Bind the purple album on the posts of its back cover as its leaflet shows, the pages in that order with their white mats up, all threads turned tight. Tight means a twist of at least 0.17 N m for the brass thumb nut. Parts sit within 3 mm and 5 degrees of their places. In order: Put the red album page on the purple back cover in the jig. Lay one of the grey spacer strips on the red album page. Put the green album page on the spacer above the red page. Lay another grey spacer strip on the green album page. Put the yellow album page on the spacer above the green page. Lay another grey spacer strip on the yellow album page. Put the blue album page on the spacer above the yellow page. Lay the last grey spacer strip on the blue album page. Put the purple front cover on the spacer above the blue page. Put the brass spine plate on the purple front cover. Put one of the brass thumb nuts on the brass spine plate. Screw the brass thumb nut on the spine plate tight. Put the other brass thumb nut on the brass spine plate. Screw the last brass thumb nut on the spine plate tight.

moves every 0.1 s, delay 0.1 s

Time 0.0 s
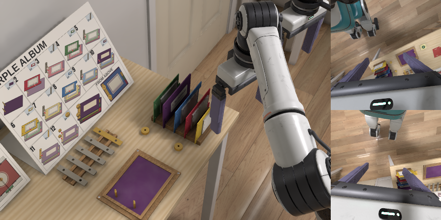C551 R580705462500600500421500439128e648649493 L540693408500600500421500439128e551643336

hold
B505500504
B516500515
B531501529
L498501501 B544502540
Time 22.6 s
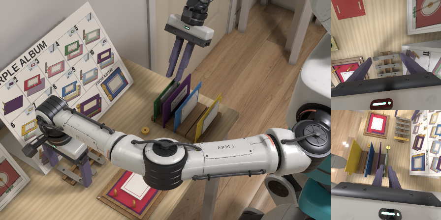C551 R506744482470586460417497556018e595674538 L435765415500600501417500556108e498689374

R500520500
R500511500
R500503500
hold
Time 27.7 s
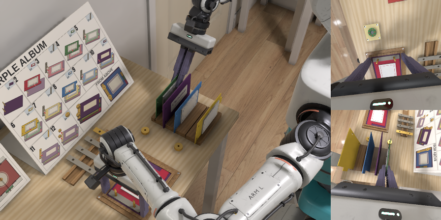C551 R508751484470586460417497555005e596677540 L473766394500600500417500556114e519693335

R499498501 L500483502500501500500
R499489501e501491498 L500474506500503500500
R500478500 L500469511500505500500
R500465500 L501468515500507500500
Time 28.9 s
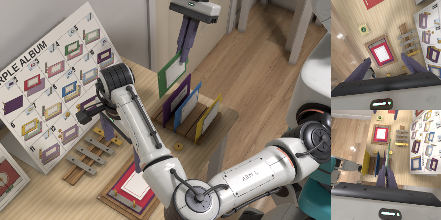C551 R512721479479585452421514559005e597666536 L474730412500600500438500579114e509680350

R511501483489505487500 L501470520500509500500e494482519
R511500483489506486500 L501471520500509500500e495481520
R511500482490506486500 L501472518500509500500
R508499482489505487500e494508497 L501477515500508500500
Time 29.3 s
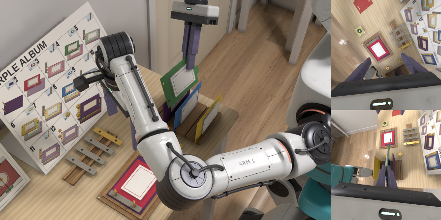C551 R517722471491579440432539562005e594670535 L475717421500600500450500587114e507672358

R505500482488505488500 L501483511500505500500
R502499483488505488500 L500491506500503500500
R501499483487505488500
R499498483487506489500
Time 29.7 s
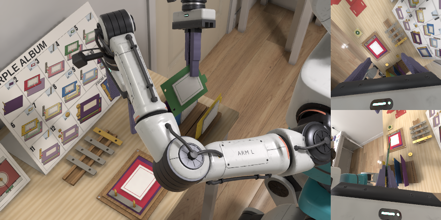C551 R519721463500568427446562557005e591676534 L475711425500600500456500590114e506670362

R499498482487506489500
R500498482488505489500
R499498483487505489500
R496498486487506489500
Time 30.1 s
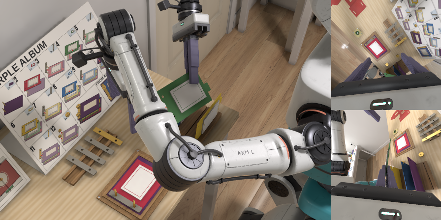C551 R519720455504552415462580547005e588684533 L475711425500600500456500590114e506670362

R494498488486506490500
R491497489486506491500
R488497491486506491500
R488497491485505491500 L505501502
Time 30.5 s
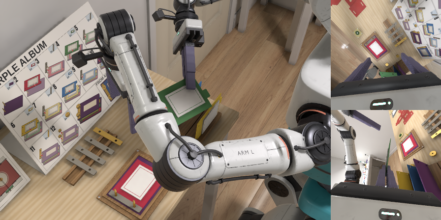C551 R516719451502535406477591533005e587691533 L475711425500600500456500590114e506670362

R488497492485505491500 L511502506
R487497492486506491500 L522503512
R487497493486506491500 L532504516
R490498494488505493500 L536506518e501495502
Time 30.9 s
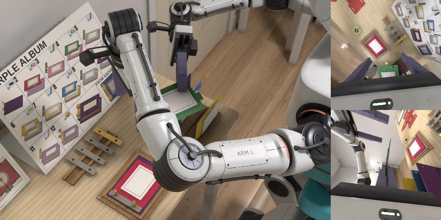C551 R510718447498513401492599513005e585702530 L481712428500600500456500590114e506670362

R493499496492503495500 L536506519
R497499498496502497500 L531508516
L524511512
L515511507
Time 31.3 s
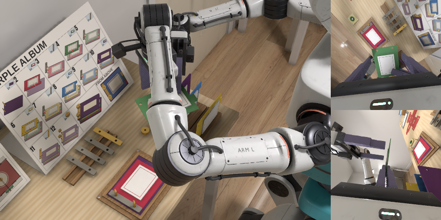C551 R507717445493500400500600500005e585708528 L497715436499600499456500590114e506668364

L507509504
hold
hold
R500500500 L500500500
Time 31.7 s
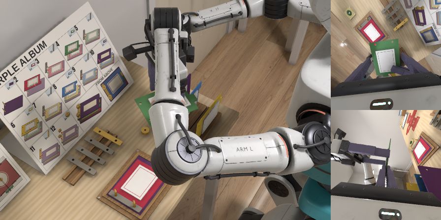C551 R507717445493500400500600500005e585708529 L500718437500600500456500590114e505669365

hold
L500500500500500500477
L500500500501500500500
hold
L500500500501500500500
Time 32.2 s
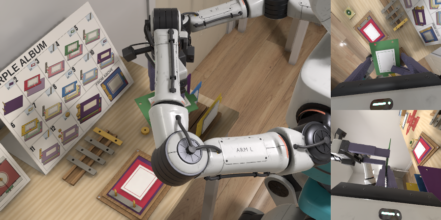C551 R507717445493500400500600500005e585708528 L500718437500600501456499590114e505669364

hold
L500500500
hold
hold
R500500500500500500519
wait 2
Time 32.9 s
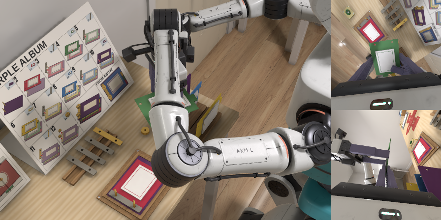C551 R507717445493500400500600500007e585708528 L500718437500600501456499590099e505670364

hold
hold
hold
R500500506 L499502495
R501500516 L497505486500498500500
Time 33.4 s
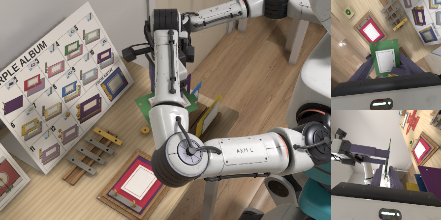C551 R507717445493500400500600500024e585708529 L500719437500600501456499590099e506670363

R505501521502499502500e503493508 L492512477500493500500
R511503519506497504500 L486523471500488500500
R517506511510496505500 L483531469499484500500
R522508500513495507500 L481535470499482500500
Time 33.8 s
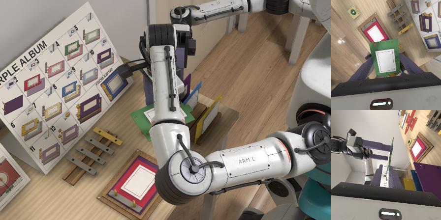C551 R510718453495504400497600504024e587705532 L496724428500600501448499585099e507675355

R524508495514495509500 L480536471499482500500
R523508496515495509500 L480536470499482500500
R522509498515494509500 L482535473500483500500e512513480
R521508499514494509500 L485534478500486500500
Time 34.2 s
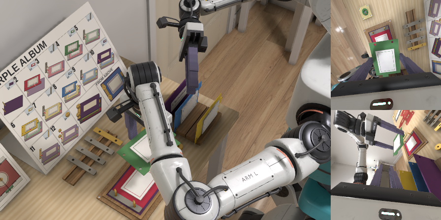C551 R519721452500524403485596524024e591697538 L488740415500600500426500568099e511684345

R520508500514494510500 L490529486499491500500
R517508502514494510500 L496522494499496500500
R516508502514494510500 L499513499
R515508503514494511500 L500505500
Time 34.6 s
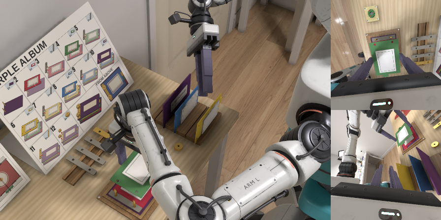C551 R528725452503545411468585542024e595687541 L483753409501600500417501556099e514688341

R513507504512495510500 L501501500
R509505504509496507500
R505503502505498504500
R502501501
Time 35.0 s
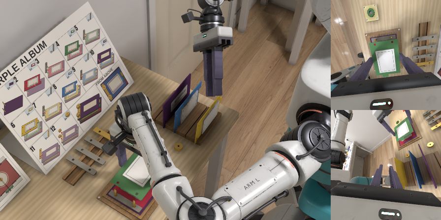C551 R534728453502562421453570554024e598679542 L483754409501600500417501556099e514688341

hold
hold
hold
L497502496
